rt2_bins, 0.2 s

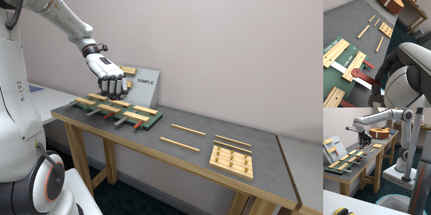R 392 253 124, -3 -1 -100, 34 -94 0, 1, tips 24 50 155, 26 81 157, 9 64 89, -14 61 80, -31 60 73. Base. Camera 95 -330 392, 65 63 -42, 72 -69 6

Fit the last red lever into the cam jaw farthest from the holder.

0 104 169 128 128 128 128 255 128 128 128 128 128 128 128 128 128 128 128 128 128 128 128 128 128 128
